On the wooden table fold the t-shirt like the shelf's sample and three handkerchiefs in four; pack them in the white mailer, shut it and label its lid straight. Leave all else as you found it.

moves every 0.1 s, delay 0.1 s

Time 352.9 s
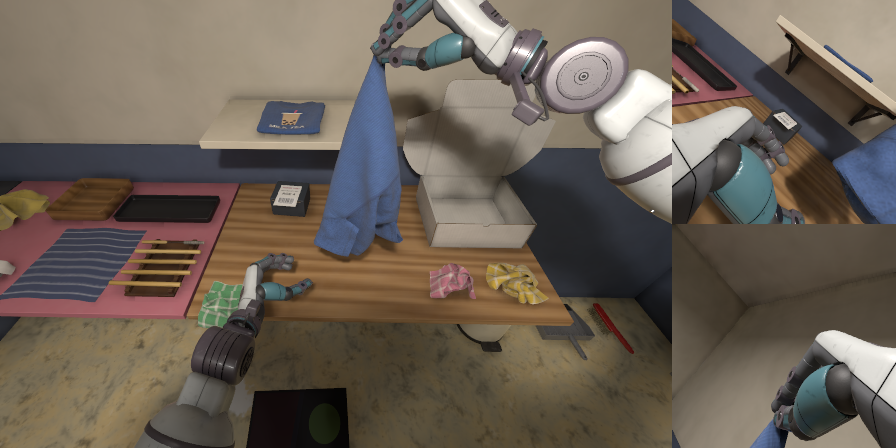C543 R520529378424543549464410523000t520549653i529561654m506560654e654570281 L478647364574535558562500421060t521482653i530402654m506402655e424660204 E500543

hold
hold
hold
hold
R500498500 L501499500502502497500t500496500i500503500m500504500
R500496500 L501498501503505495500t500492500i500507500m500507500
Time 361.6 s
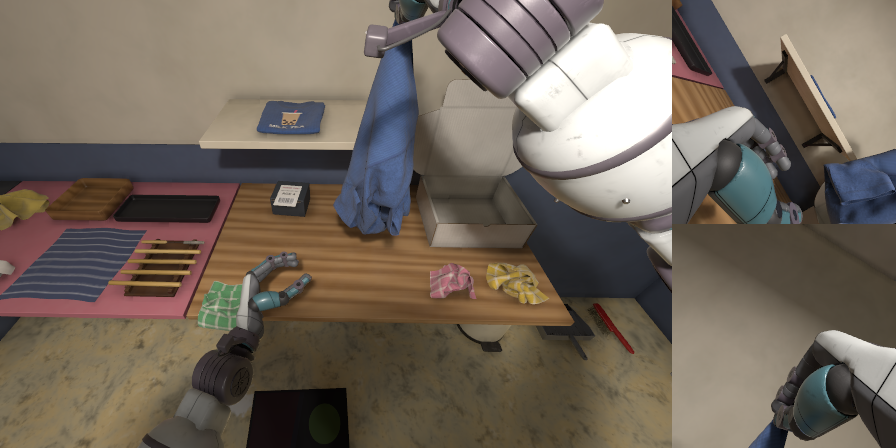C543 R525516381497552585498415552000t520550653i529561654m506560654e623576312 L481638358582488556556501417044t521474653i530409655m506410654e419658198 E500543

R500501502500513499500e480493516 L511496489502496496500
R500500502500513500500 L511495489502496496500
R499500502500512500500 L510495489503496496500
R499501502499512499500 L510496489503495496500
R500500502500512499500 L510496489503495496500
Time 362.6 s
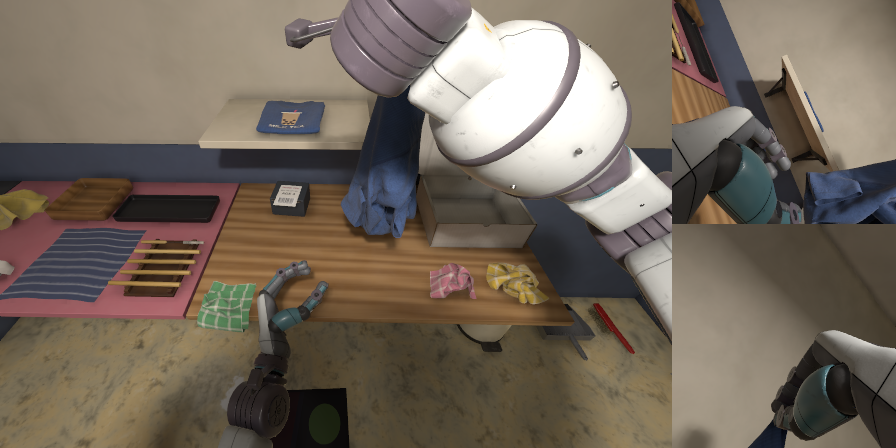C543 R527516382525552582515415550000t520550653i529561654m506560654e608571323 L489633350573475564566500425044t521474653i530409655m506410654e444658185 E500543

L500500500500500500500
L500500500
hold
hold
hold
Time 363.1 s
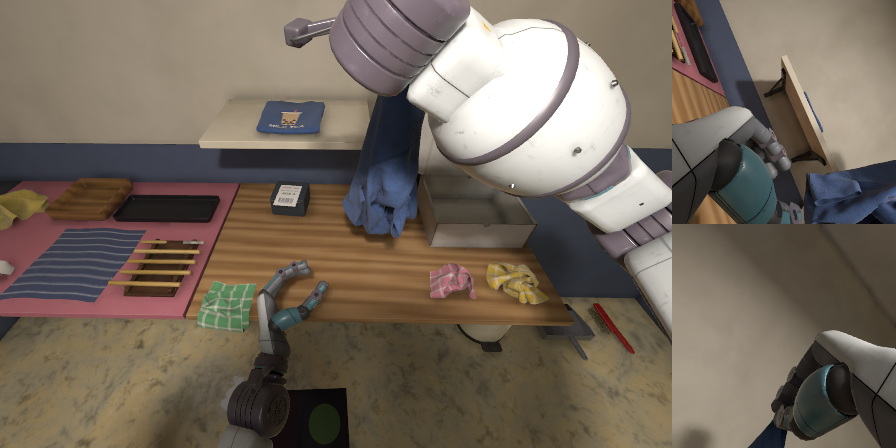C543 R527516382525552582515415550000t520550653i529561654m506560654e608570323 L489633350573475564566500425044t521474653i530409655m506410654e444658185 E500543

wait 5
L501500499502498502500
L503500499504497505500
L505500498507495509500
L505499498509494512500
L506499498509493513500
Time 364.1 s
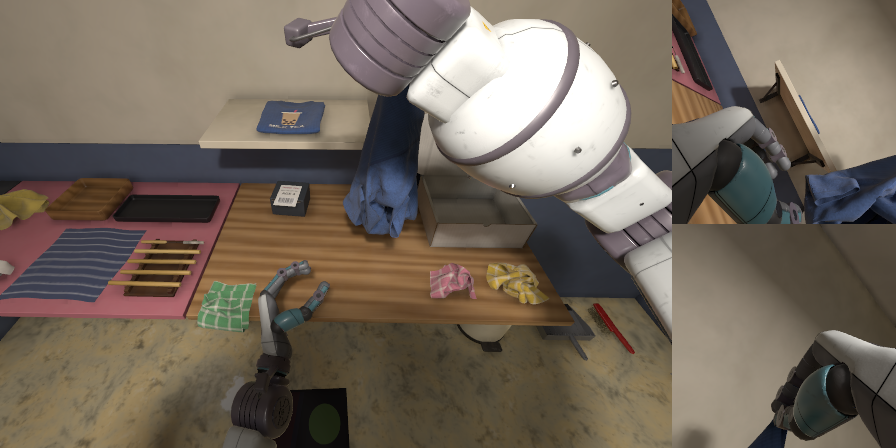C543 R527516382525552582515415550000t520550653i529561654m506560654e608570323 L490633349571477566569512429044t521474653i530409655m506410654e446658185 E500543

L506499498510493512500e506500502
L507500498510493512500e501500504
L506500498510493513500e496501505
L505501498509493513500e499502505
L505500498510493512500e501502505
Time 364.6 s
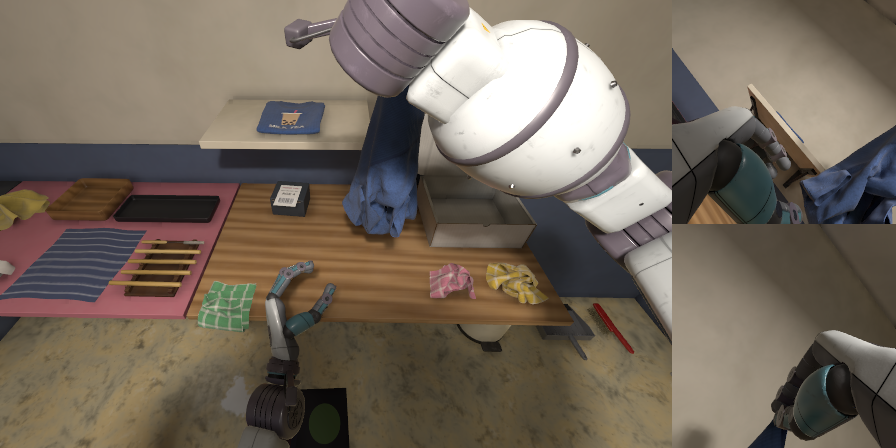C543 R527517382525552582515415550000t520550653i529561654m506560654e608571323 L493634349567482572572540443044t521474653i530409655m506410654e448659187 E500543

L506499498510493512500e498502506
L507500498510493513500e493502508
L506501497509494513500
L505500498510494512500
L506499498510493512500
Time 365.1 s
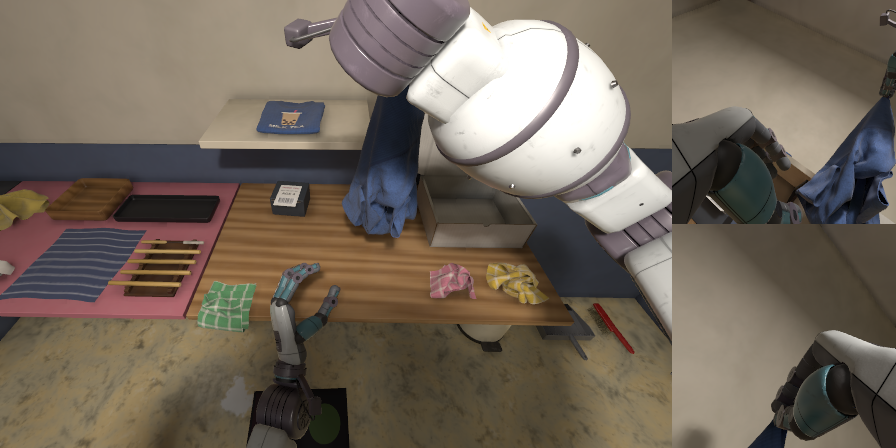C543 R527516382525552582515415550000t520550653i529561654m506560654e608570323 L496633347561484577566564461044t521474653i530409655m506410654e447660190 E500543

L507500498510493512500
L506500498509493513500
L505501498509494513500
L505500498510494512500
L506500498510493512500e494502510
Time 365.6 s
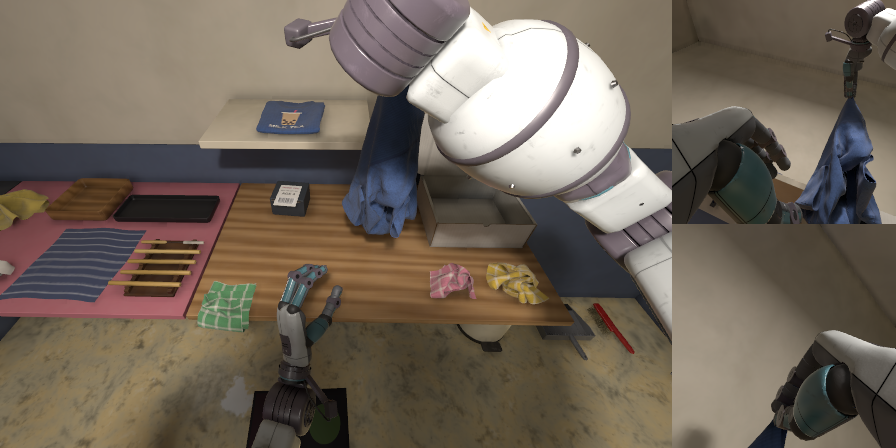C543 R527516382525552582515415550000t520550653i529561654m506560654e608570323 L498633346555483582553583482044t521474653i530409655m506410654e448660193 E500543

L507500499509493513500e487502511
L506500499509494513500e482502513
L506500499510494513500e480502514
L506501498510493513500e479501515
L507500499510493512500e479501515
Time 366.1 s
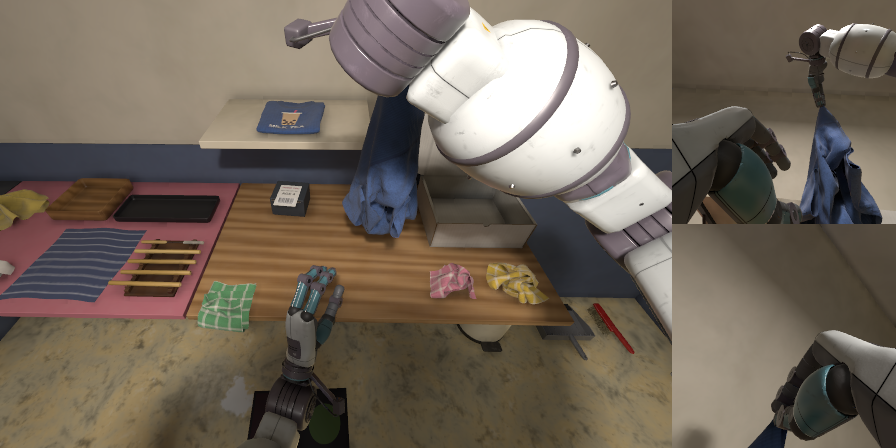C543 R527517382525552582515415550000t520550653i529561654m506560654e608570323 L501633346548480585533594504044t521474653i530409655m506410654e441661199 E500543

L507500499509493512500e479501516
L507500500509494513500e479500516
L507500500509494513500e479499516
L507498500509493513500e479499516
L509500500507493514500e480498514
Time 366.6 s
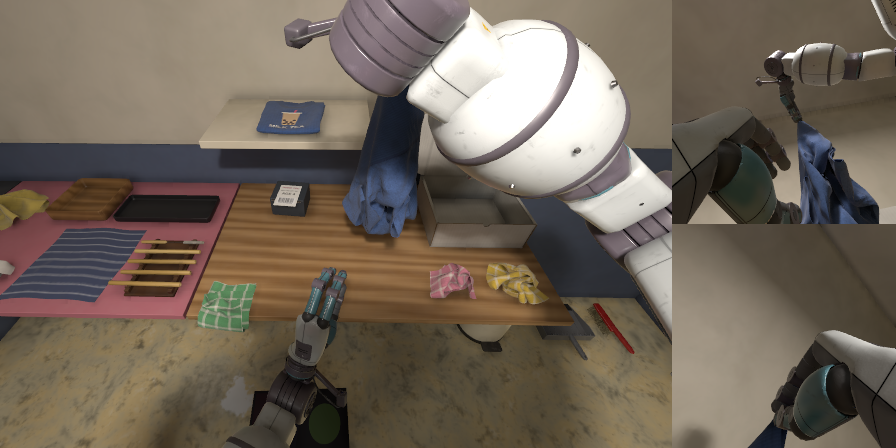C543 R527516382525552582515415550000t520550653i529561654m506560654e608571323 L505633346541475588510597523044t521474653i530409655m506410654e431661207 E500543

L509499501507493514500e481498513
L509498502507492514500e488498510
L510501501507492514500e494500505
L510499501507493514500e498500504
L510499502507493514500
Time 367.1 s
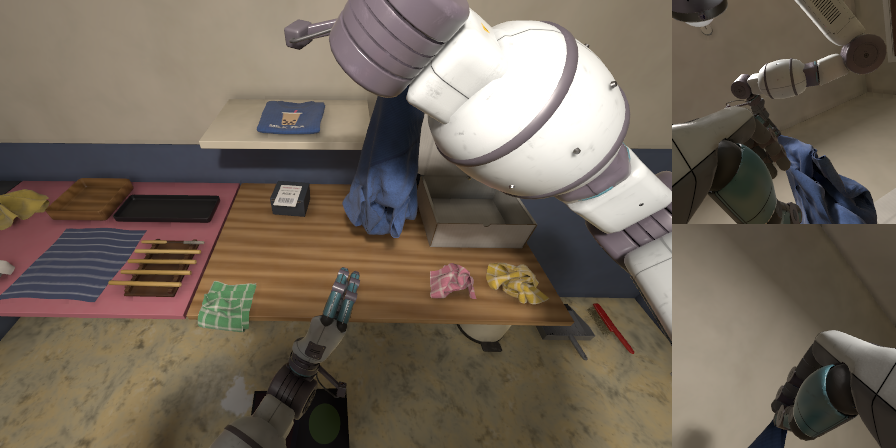C543 R527516382525552582515415550000t520550653i529561654m506560654e608570323 L509633346535473590481592535044t521474653i530409655m506410654e426661211 E500543

L510498502507493514500
L510499502506492514500
L510499502506492514500
L510500502506493514500
L510499502507493514500
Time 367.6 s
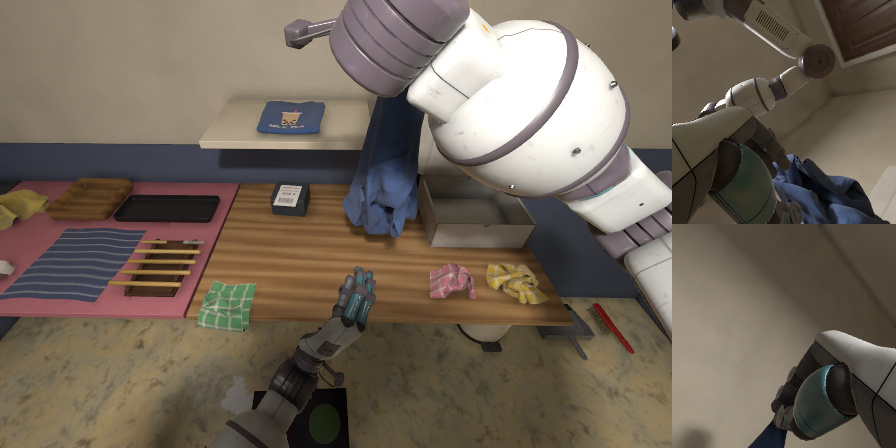C543 R527517382525552582515415550000t520550653i529561654m506560654e608570323 L515632347529470591454579540044t521474653i530409655m506410654e426661212 E500543

L510499502507492514500
L510499503507492514500
L510500503506493514500
L510499503506493514500
L510499503506493514500
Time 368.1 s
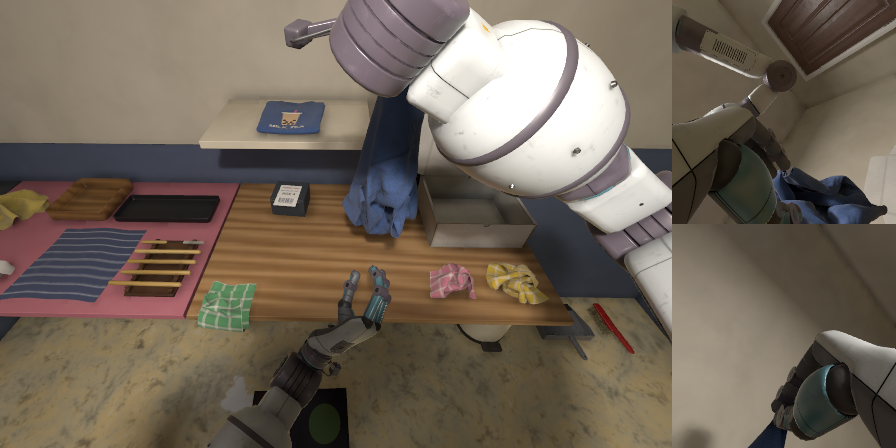C543 R527517382525552582515415550000t520550653i529561654m506560654e608570323 L520632349524465591430559541044t521474653i530409655m506410654e426661214 E500543

L510498504507492514500
L510497505507492514500
L511496507506492514500
L510494509506493514500
L510493511506492514500
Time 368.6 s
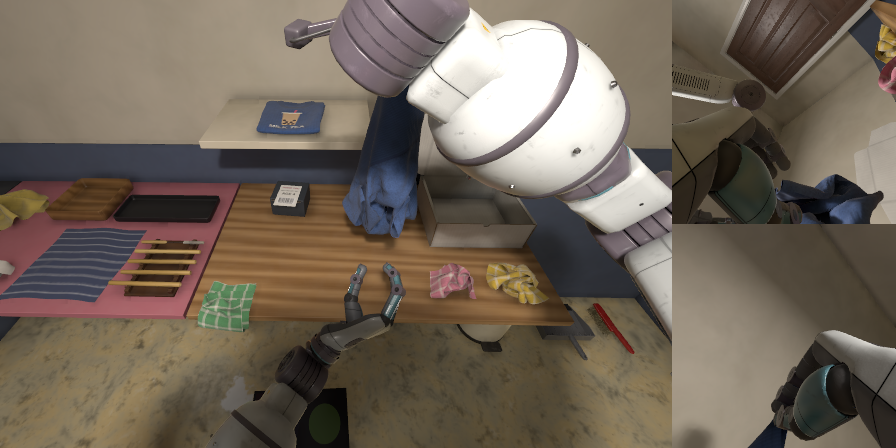C543 R527517382525552582515415550000t520550653i529561654m506560654e608570323 L525630351520460589413534535044t521474653i530409655m506410654e427661217 E500543

L510492513506491513500
L512490514507490512500
L512488516507490512500
L512488517506490511500
L509489516505491509500
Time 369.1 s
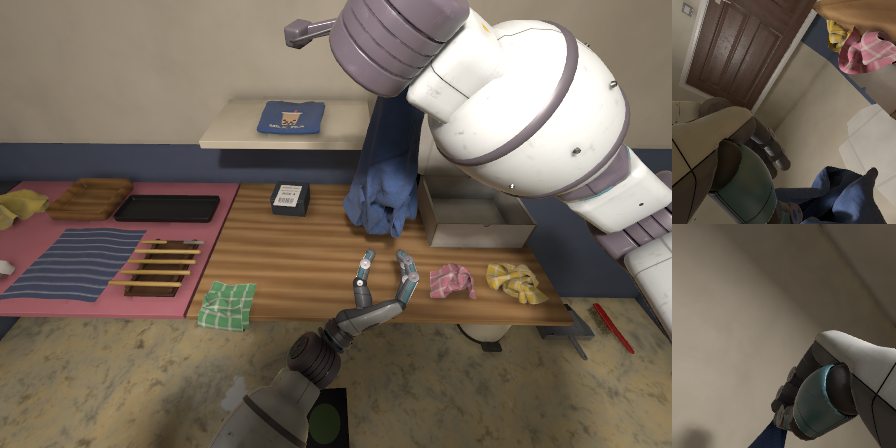C543 R527517382525552582515415550000t520550653i529561654m506560654e608570323 L531625359515452587403509522044t521474653i530409655m506410654e432662224 E500543

L507493511503493507500
L503496506
hold
hold
hold
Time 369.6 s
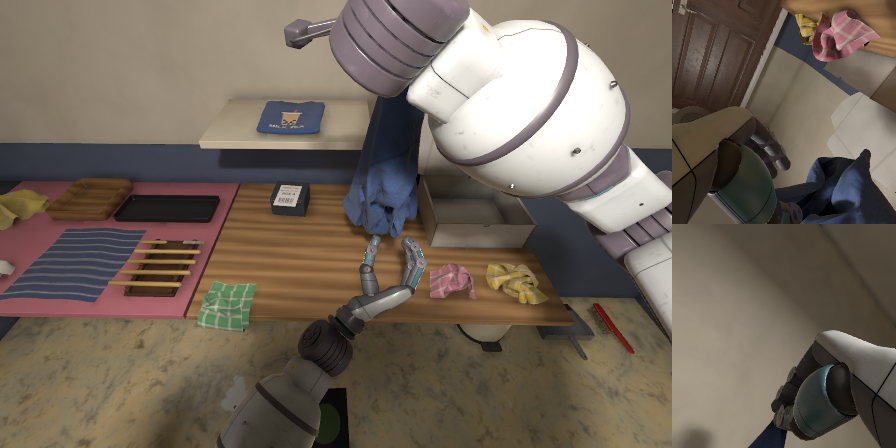C543 R527517382525552582515415550000t520550653i529561654m506560654e608570323 L533622363512450586401500514044t521474653i530409655m506410654e434662226 E500543

hold
L502499503
L504497506
L505495510
L506494513
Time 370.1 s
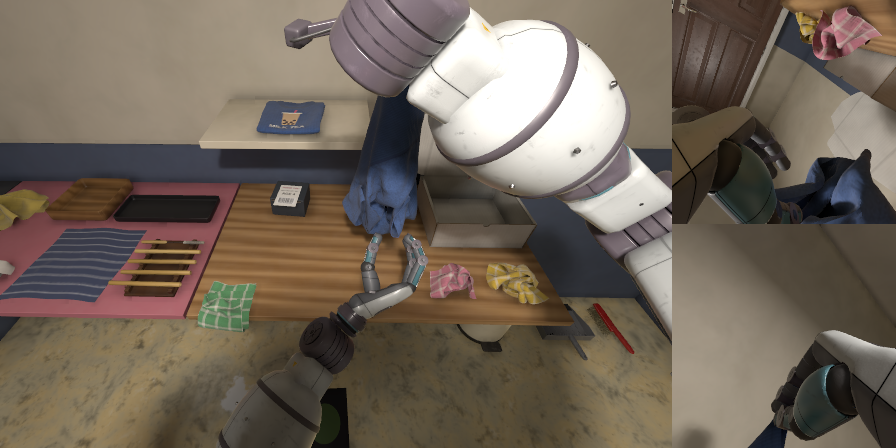C543 R527516382525552582515415550000t520550653i529561654m506560654e608570323 L534621365512450586401500514044t521474653i530409655m506410654e435662229 E500543

L506493515
L506492515
L504491514
L503490513
L501492511
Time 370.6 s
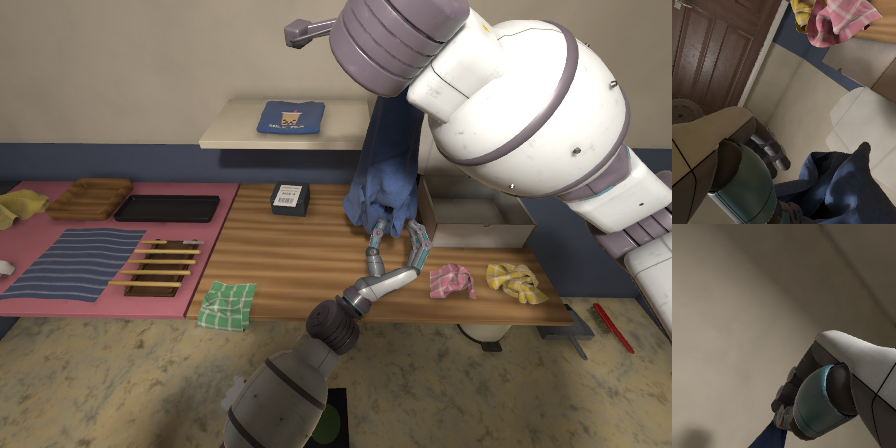C543 R527517382525552582515415550000t520550653i529561654m506560654e608570323 L537616372512450586401500514044t521474653i530409655m506410654e436661239 E500543

L501494508
L500497504
hold
hold
hold
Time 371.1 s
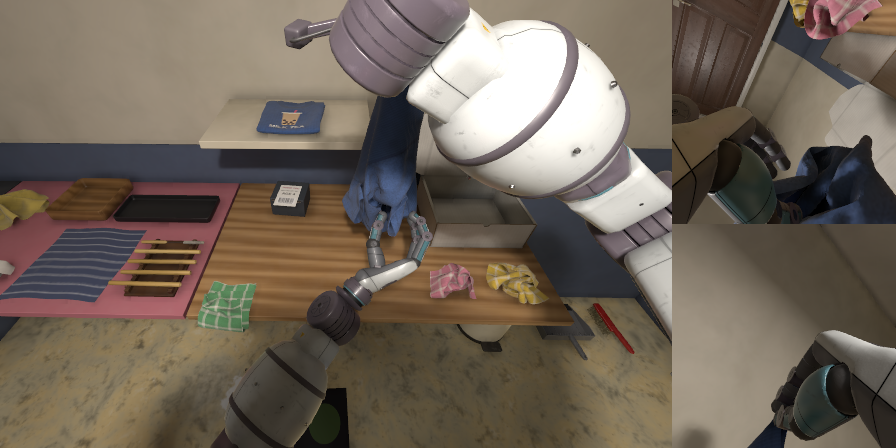C543 R527517382525552582515415550000t520550653i529561654m506560654e608570323 L537615375512450586401500514044t521474653i530409655m506410654e435660242 E500543

hold
hold
hold
hold
Lt500496500i500504500m500502500
Lt500494500i500506500m500505500
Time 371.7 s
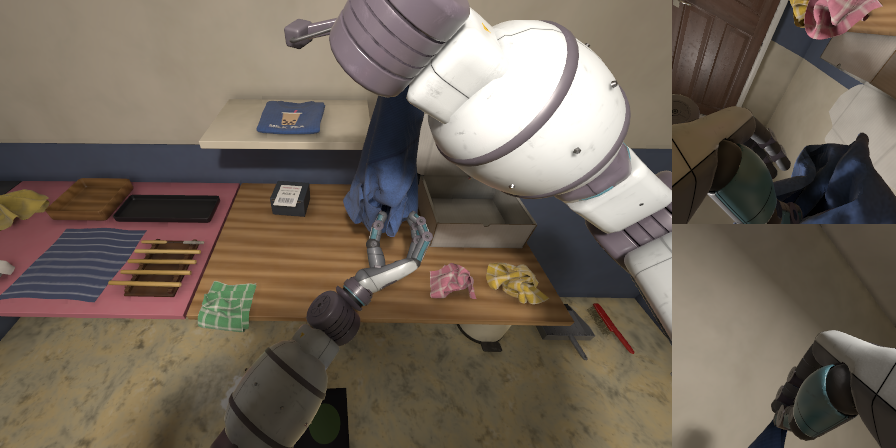C543 R527517382525552582515415550000t520550653i529561654m506560654e608570323 L537615375512450586401500514043t521474653i530410655m506410654e435660242 E500543

Lt500494500i500506500
Lt500495500i500507500m500505500
Lt500495500i500507500m500505500
Lt500495500i500507500m500505500
Lt500495500i500507500m500505500
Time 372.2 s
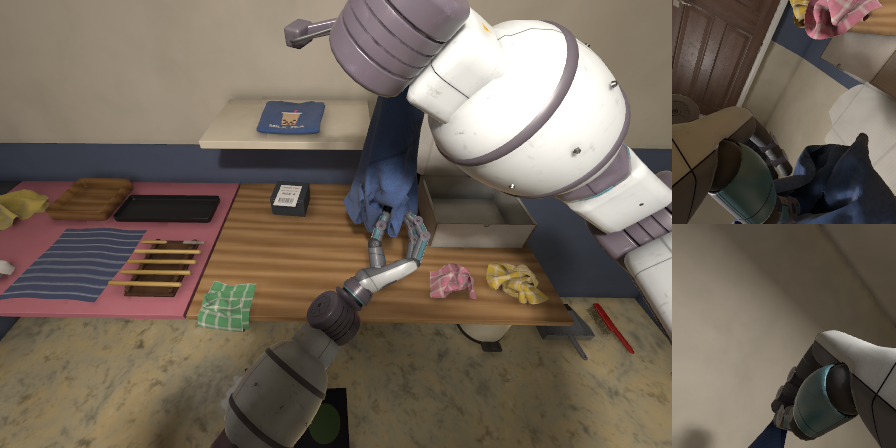C543 R527517382525552582515415550000t520550653i529561654m506560654e608570323 L537615375512450586401500514025t521465654i530421655m506418654e435660241 E500543

Lt500495500i500507500m500505500
Lt500495500i500507500m500505500
Lt500495500i500507500m500505500
Lt500495500i500507500m500505500
Lt500495500i500507499m500505500
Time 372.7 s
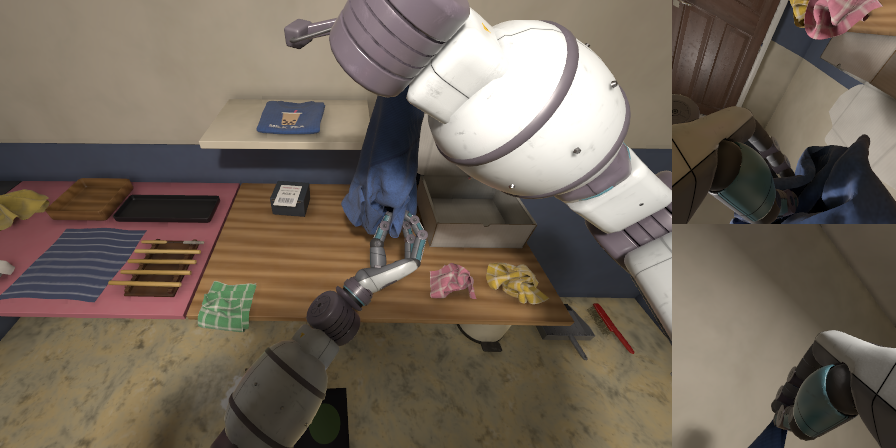C543 R527517382525552582515415550000t520550653i529561654m506560654e608570323 L537615375512450586401500514009t522458654i530431655m506426655e435660241 E500543

Lt500495500i500508499m500505500
Lt500495500i500507499m500505500
Lt500494500m500505500
Lt500493499m500505500
Lt500496499m500506500
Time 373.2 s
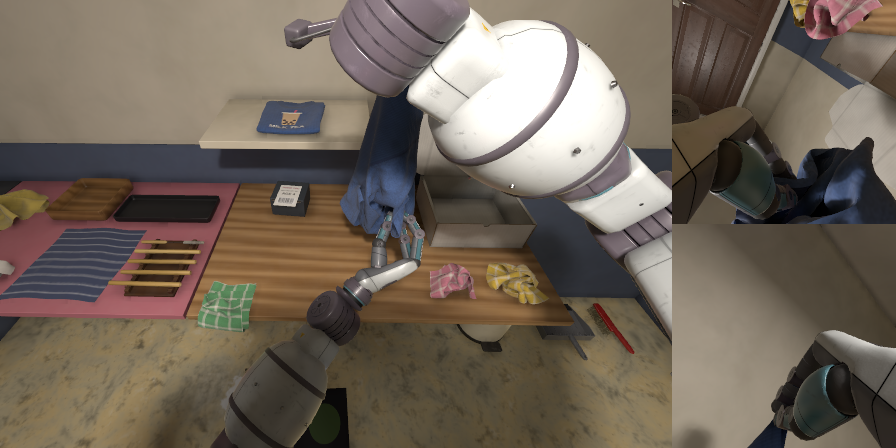C543 R527517382525552582515415550000t520550653i529561654m506560654e608570323 L537615375512450586401500514000t521455655i530436655m506433655e435660241 E500543

Lm500506500
Lt501493498i500505498m500501499
Lt501487496i499508497m500500498
Lt502481495i499511496m500501498
Lt502478493i499512495m501503498
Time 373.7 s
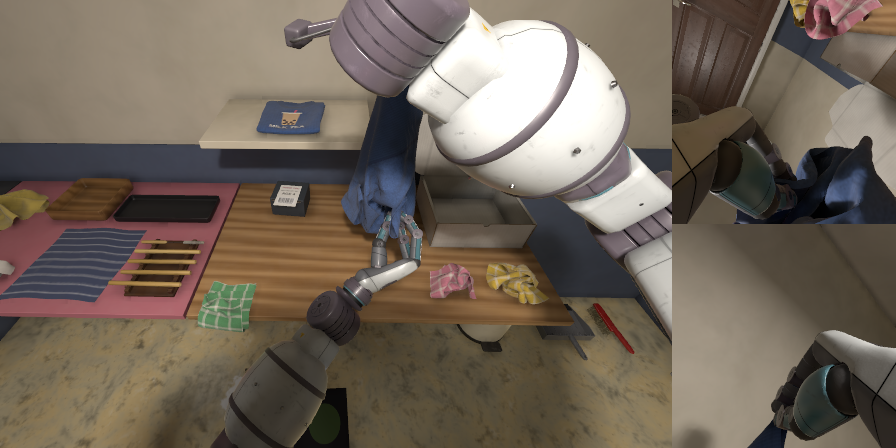C543 R527517382525552582515415550000t520550653i529561654m506560654e608570323 L537615375512450586401500514000t520455654i530437655m506437653e435660241 E500543

hold
hold
hold
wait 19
R504502501500498500500 L498498499499502498500
R508504501500496500500 L496496497497505495500
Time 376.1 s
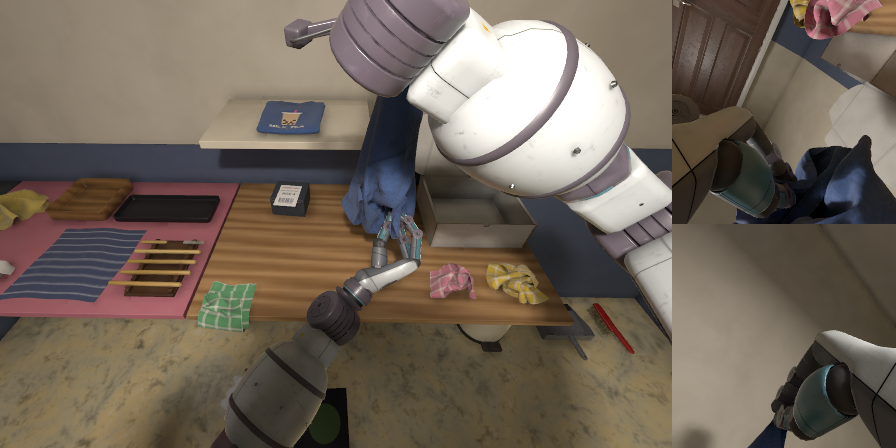C543 R527517382525552582515415550000t520550653i529561654m506560654e609571322 L537615374512450586401500514000t520454654i531438655m506438653e435660242 E500543

R512506501500494501500 L493493494495507491500
R515507502500492501500 L491492493494508488500
R517508502500490500500 L489491492494509487500
R517508501500490500500 L490491492494510487500
R517508502500490500500 L490491492493510487500
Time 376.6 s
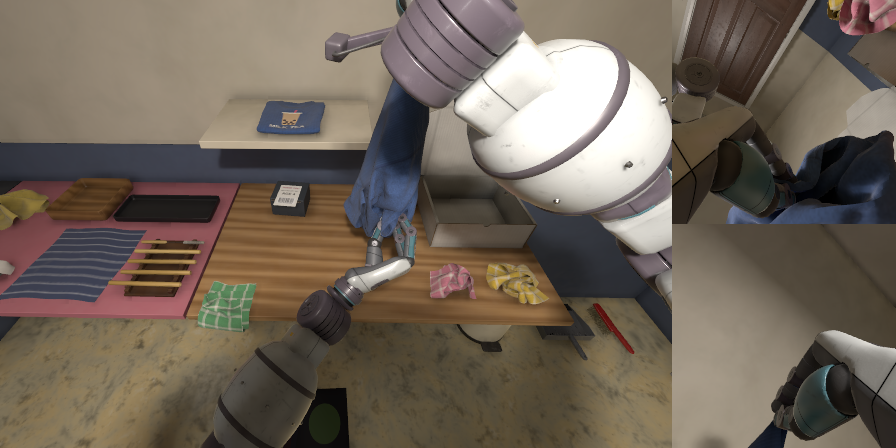C543 R533520383514552584508415552000t520550653i529561654m506560654e622577312 L533611371516456589406520527000t520454654i531438655m506438653e430660240 E500543

R517508503500490500500 L489491493493509487500
R517508502500490501500e534503469 L488491493493509487500
R516509501500490501500e533501468 L489490493494509487500
R517509502500490500500 L490491493494509487500
R517509503500490500500 L490491493494509487500
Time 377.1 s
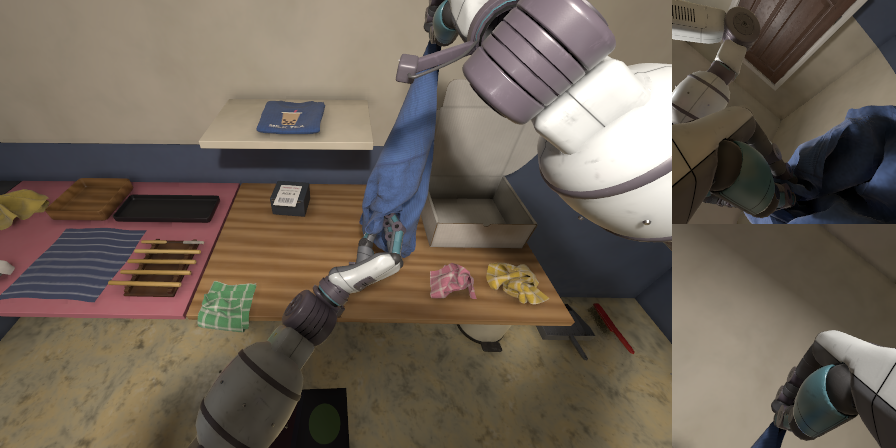C543 R541524384499553585499415553000t520550653i529561654m506559654e639578296 L527606367522464591419545538000t519454654i531438655m506438653e426659238 E500543

R516510503500491501500 L488490494493510487500
R515510502500491501500 L487489495493509487500
R515511502500490500500 L487487496493508487500
R515511502501490500500 L488487496492507487500
R515512502501490501500 L487485496489506489500
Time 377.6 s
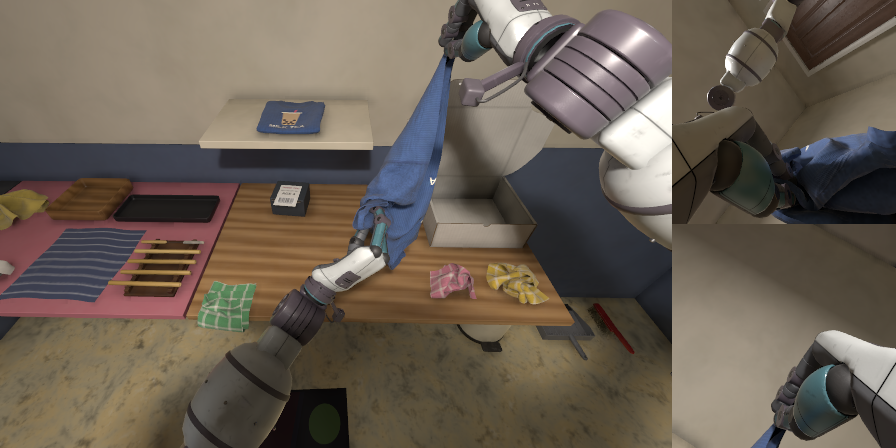C543 R548530385485553584490415552000t520550653i529561654m506559654e653578279 L521601365530470591439567542000t519454654i531438655m506438653e423659236 E500543

R514514502501491501500 L486483497487504490500
R513514502501491501500 L485481498486503491500
R511516502500490501500 L485481499486503491500
R512515502501490501500 L484480500486503491500
R512516502501491500500 L484479500486503490500
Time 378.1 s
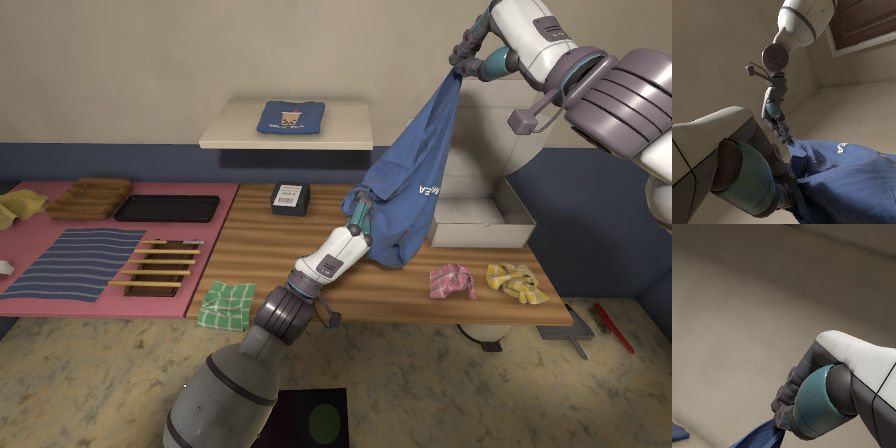C543 R554537386470551581483414548000t520550653i529561654m506559654e661575264 L514592364533488593455585527000t519454654i531438655m506438653e419658234 E500543

R511516502501491500500 L484479500486503490500
R511516502501491501500 L484479501486502491500
R511517503501491501500 L484479501486502491500
R510517503500491501500 L484479501485503491500
R510516502500491500500 L484479501485503490500
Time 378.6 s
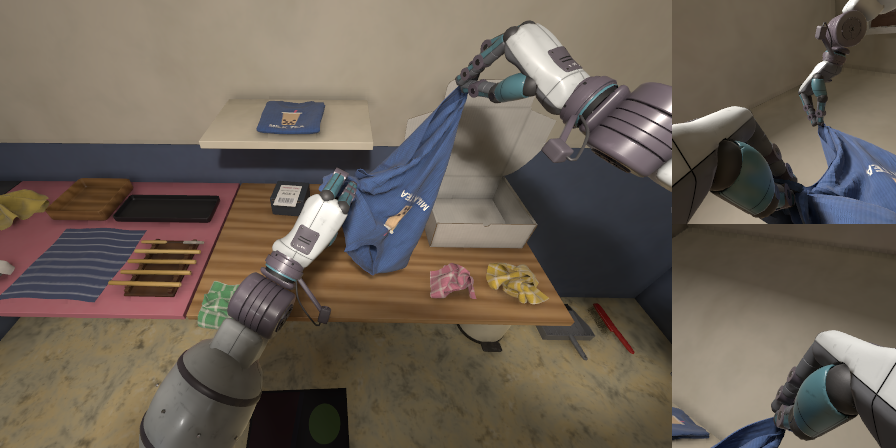C543 R559545387457549576476413543000t520550653i529561654m506559654e665572254 L506582364538507592471596505000t519454654i531438654m506437653e418658235 E500543

R508516502501490500500 L485479502486503490500
R507516502501490500500 L487480502486503491500
R507516502500491501500 L488480503486502492500
R505516502496495505500 L489481503488500493500
R503517501492500508500 L491482504490499495500
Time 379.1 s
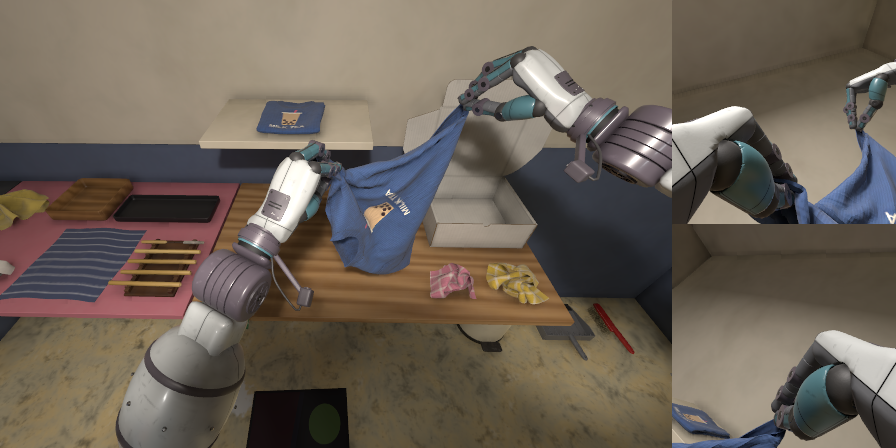C543 R563554388445548568471412538000t520550653i529561654m506559654e667567251 L499573365546524586486597480000t519454654i531439654m506437653e422658241 E500543

R500517500489503510500 L494482504492498497500e516499518
R499516499488504511500 L495481504493497498500e510497522
R497517500487504512500 L495482505493496498500e505494525
R497517500487504512500 L496483506492496498500e500492528
R496516500488504512500 L497482506493497498500e497489531
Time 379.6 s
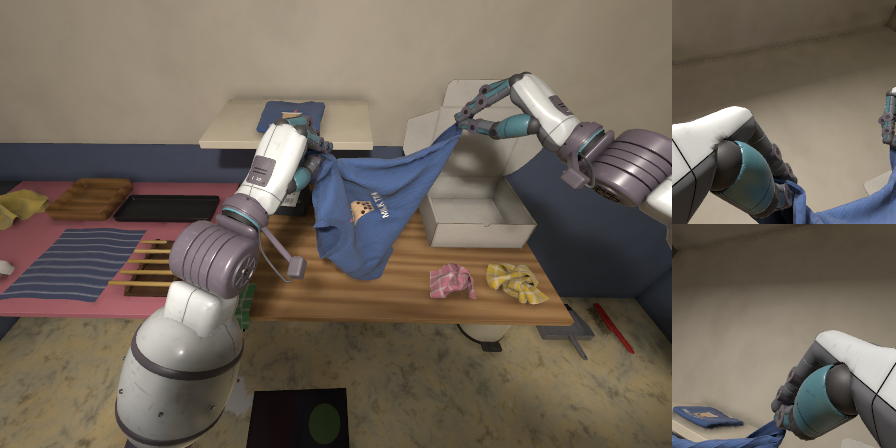C543 R562563388438550560490418557000t519550653i529562655m506559653e665578250 L496564368544534583493594466000t519454654i531439654m506437653e426656253 E500543

R495517500488504511500 L498482506493497498500e496488532
R495518500488504511500 L498483506492497498500e501489532
R496516500488504512500e492520499 L498482505492497498500e500486533
R496518499487504512500t502500500i500503500m500506501 L498483505492497498500e495484534
R495516499488504511500 L498482506493497499500e500483534
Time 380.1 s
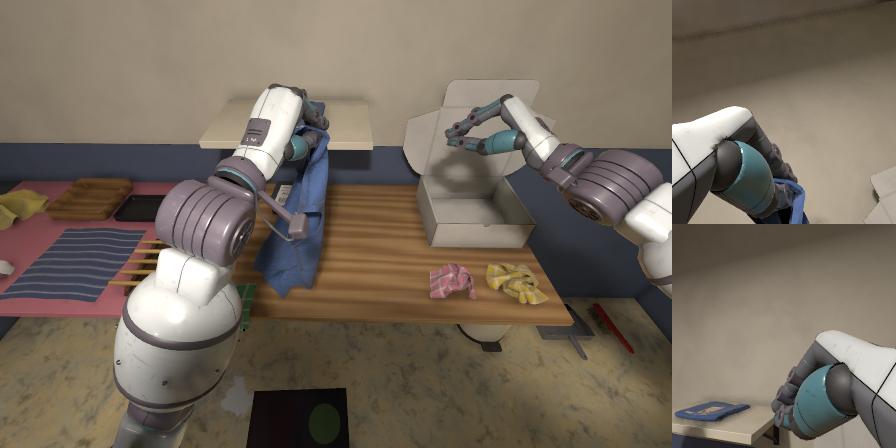C543 R560572387431548554511433574000t520550653i529562655m506559654e661589249 L494556370542544580498588452000t519454654i531439654m506437653e424649270 E500543

R494517499488504511500t502501500i500501500m500504501 L498483506493497499500e507484532
R495518500488504511500t502506498i500496498m500500499 L499483506492497498500e501481533
R496517500487504512500t502504499i500497499m500499500 L499483506492497498500e493476535
R495516499487504512500t502503499 L498482506492497498500e497476534
R495518499487504511500t502503499 L497484507492497498500e506480531
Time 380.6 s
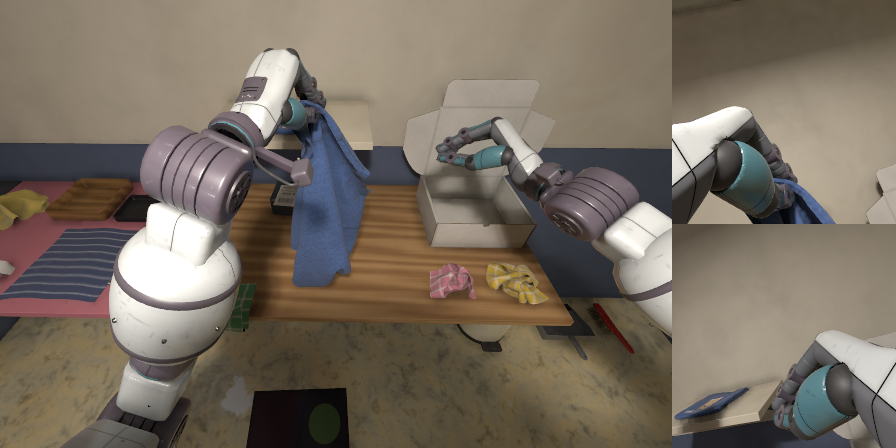C543 R557580387424545548528456585000t520551653i530565655m506564654e656600249 L493547374539553575503581441000t519454654i531439654m506437653e424639287 E500543

R495517499488505511500 L498483506493498498500e510480530
R495518499488504511500 L499482506493498498500e501475531
R495517499488504512500 L498482506492497498500e491469531
R495516500488504511500 L497482506492497498500e495469529
R494518499488504511500t501503499i500498499 L497484506492497498500
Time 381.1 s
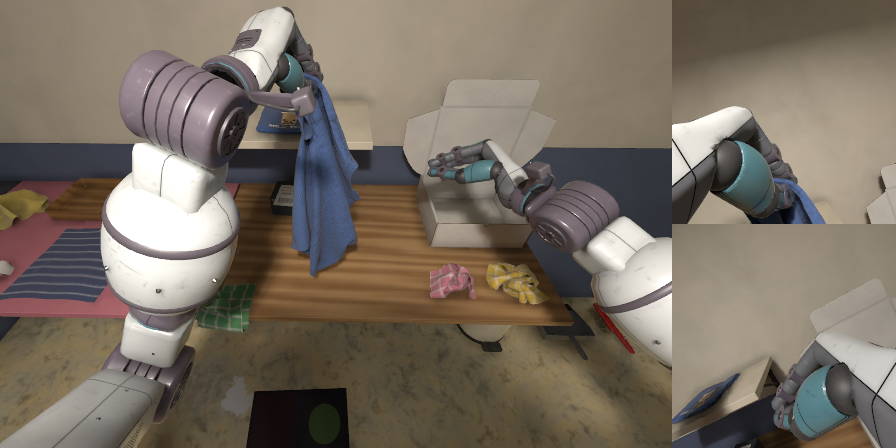C543 R554589386419538544541483590000t520551653i530565655m506563655e650609248 L492538377538562569509571431000t519454654i531439654m506437653e424625303 E500543

R496515499490503509500 L499487505494498499500
R498509499493502506500 L500489504496498499500
R500505500496501503500
L499498500
hold
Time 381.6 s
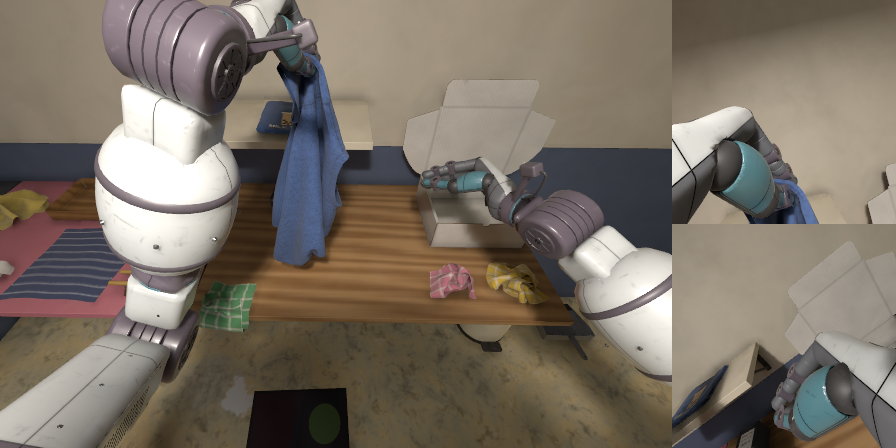C543 R553594386416534543545500589000t520551653i530565655m506563655e647613248 L492534378537567565513565425000t518454654i531439654m506437653e427620309 E500543

hold
hold
R500500500
hold
Rt501502499
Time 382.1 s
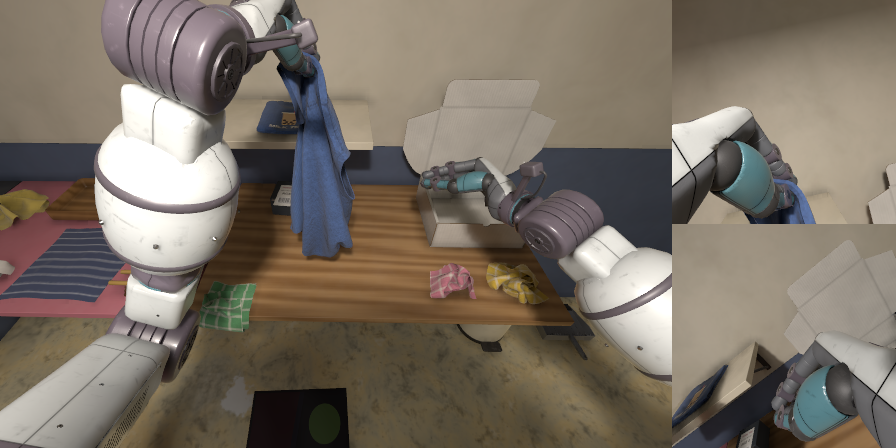C543 R553594386416534543546500589000t520551653i530565655m506563655e647613248 L492534378537567565513565425000t518454654i531439654m506437653e427620309 E500543

hold
hold
hold
hold
hold
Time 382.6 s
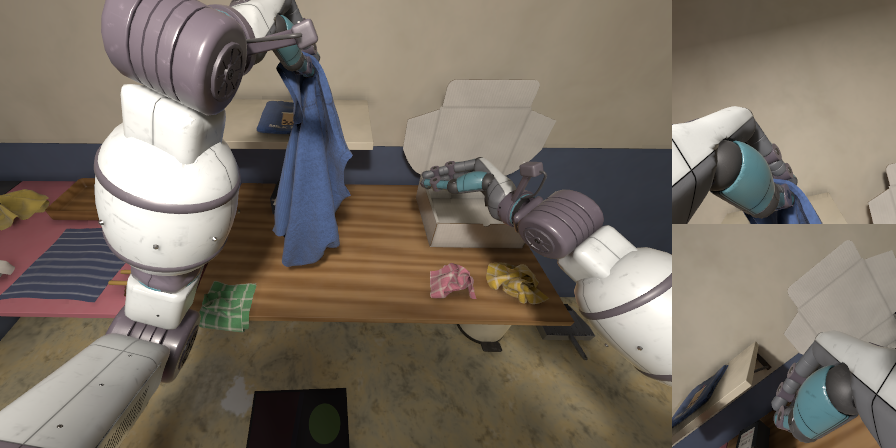C543 R553594386416534543545500589000t520550652i530565654m506563654e647613248 L492534378537567565513566426000t518454654i531439654m506437653e427620309 E500543

hold
hold
hold
hold
hold
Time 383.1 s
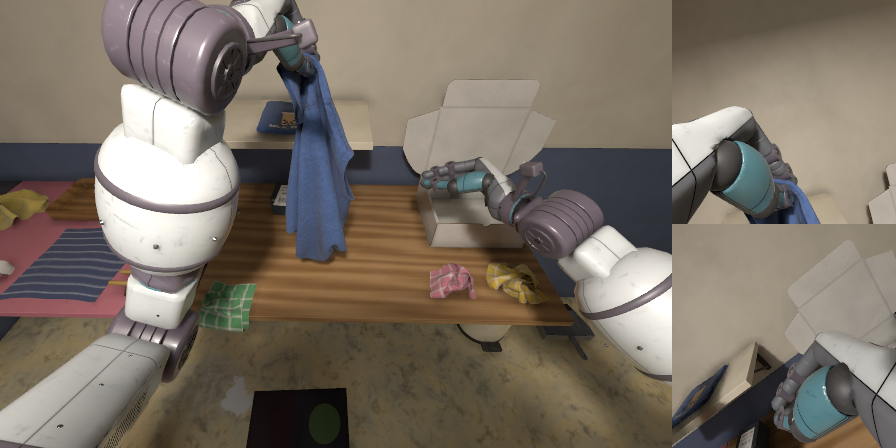C543 R553594386416534543545500589000t520550652i530565654m506563654e647613248 L492534378537567565513566426000t518454654i531439654m506437653e427620309 E500543

hold
hold
hold
hold
hold
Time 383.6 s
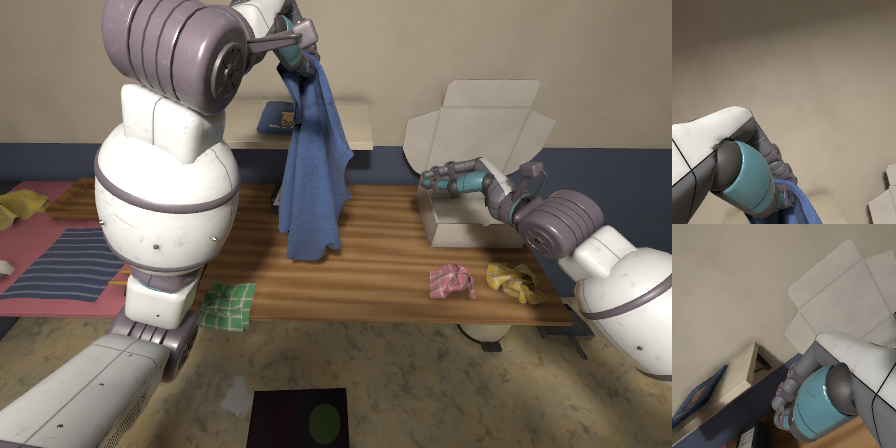C543 R553594386416534543545500589000t520550652i530565654m506563654e647613248 L492534378537567565513566426000t518454654i531439654m506437653e427620309 E500543

hold
hold
hold
hold
hold
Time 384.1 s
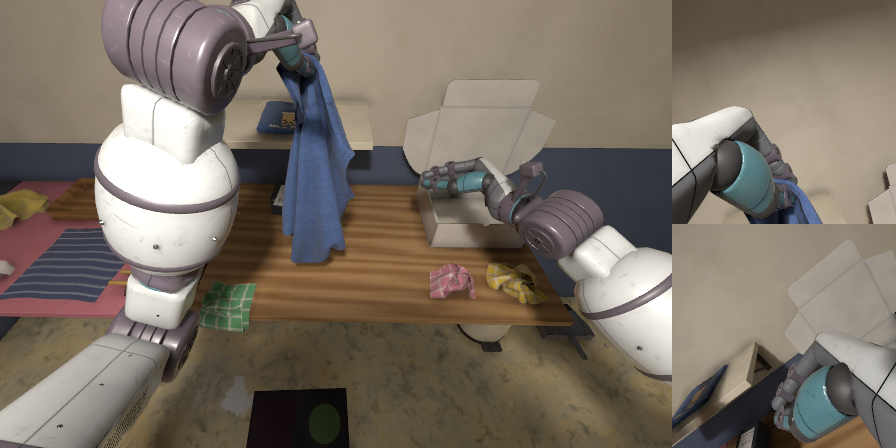C543 R553594386416534543545500589000t520550652i530565654m506563654e647613248 L492534378537567565513566426000t518454654i531439654m506437653e427620309 E500543

hold
hold
hold
hold
hold
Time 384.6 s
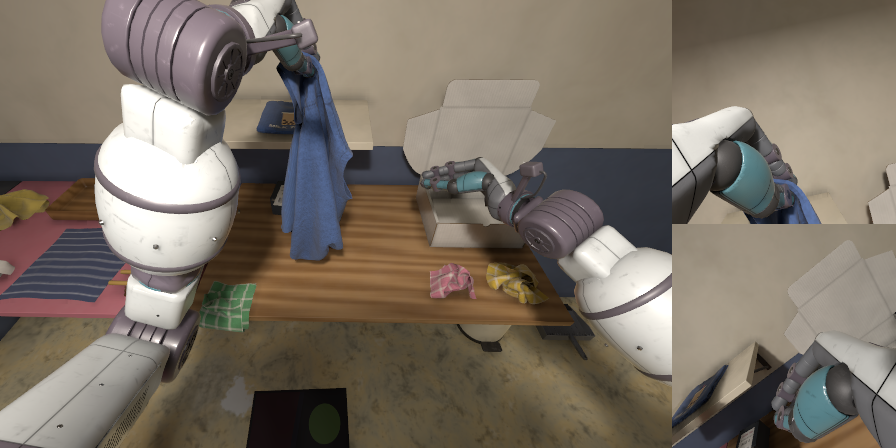C543 R553594386416534543545500589000t520550652i530565654m506563654e647613248 L492534378537567565513566426000t518454654i531439654m506437653e427620309 E500543

hold
hold
hold
hold
hold
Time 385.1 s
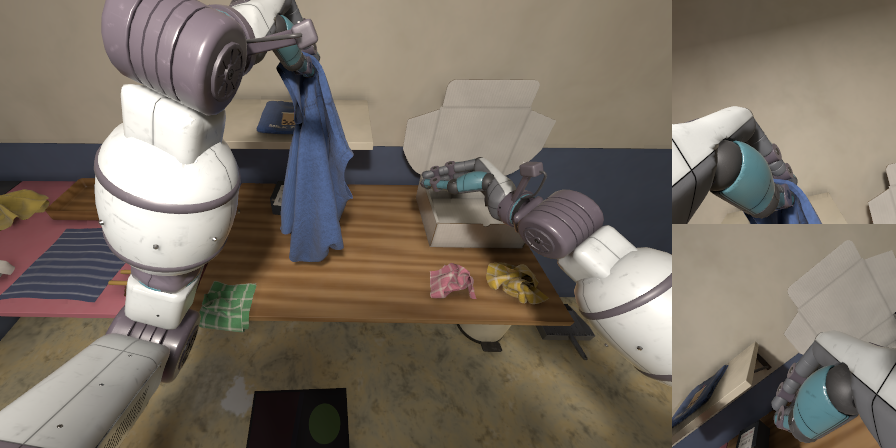C543 R553594386416534543545500589000t520550652i530565654m506563654e647613248 L492534378537567565513566426000t518454654i531439654m506437653e427620309 E500543

hold
hold
hold
hold
hold
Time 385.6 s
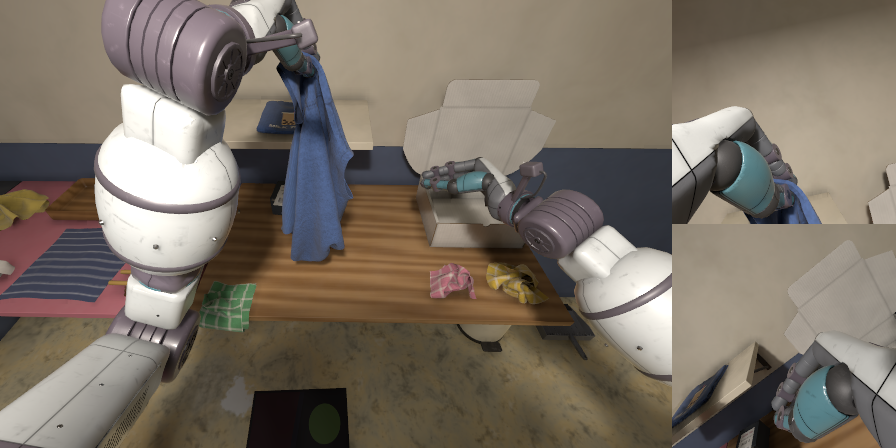C543 R553594386416534543545500589000t520550652i530565654m506563654e647613248 L492534378537567565513566426000t518454654i531439654m506437653e427620309 E500543

hold
hold
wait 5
R498508501500498502500i500499500
R496518502501496504500t501495501i501505501m500507501
R494530503503493507500t501483501i501520502m500513501
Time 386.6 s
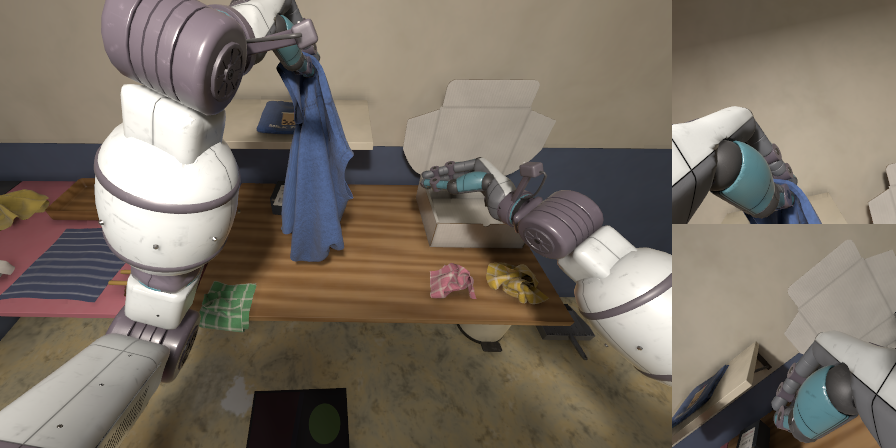C543 R552596386415533541544501590000t520550652i530565655m506563655e647614248 L492534378537567565513566426000t518454654i531439654m506437653e427620309 E500543

R491537503504491509500t501477501i501522501m500527502
R490541504504490510500t500479500i500519500m500521500
R488539504504490509500i499511499m500514499
R488533504503492509500
R488527503502494508500t501499500i499502499
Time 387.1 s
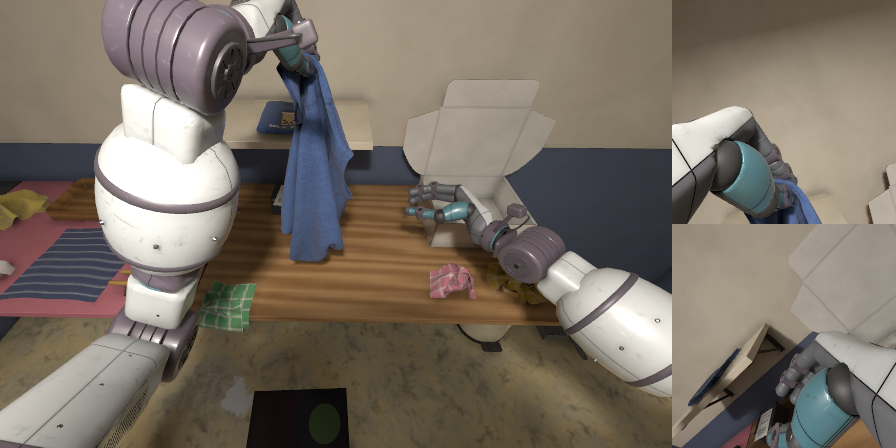C543 R546614388405516528528500596043t521526653i530589655m506589655e651607252 L492534378537567565513566426000t518454654i531439654m506437653e427620309 E500543

R486524503501494507500e507470531
R481526504502493509500
R476529504502492510500
R478526503501493509500
R483518501501494506500
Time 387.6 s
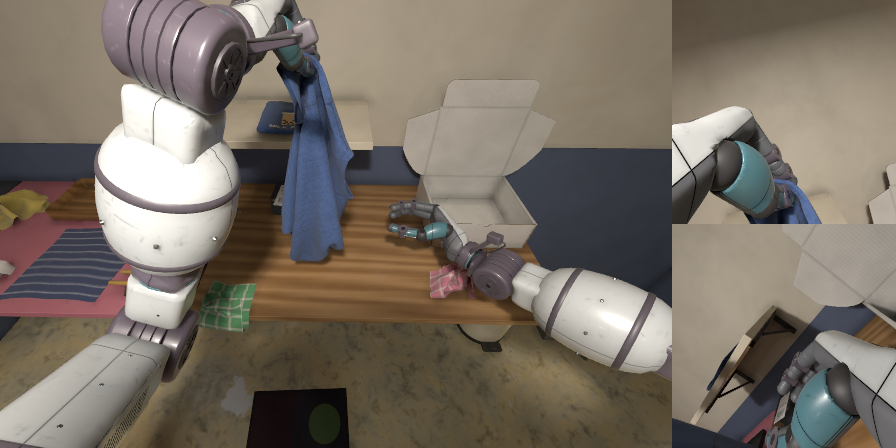C543 R536627389401499516516500599044t521526653i530590655m506590655e648598269 L492534378537567565513565426000t518454654i531439654m506437653e427619309 E500543

R491509500500497503500
R497502499500499501500
hold
R500500500
hold
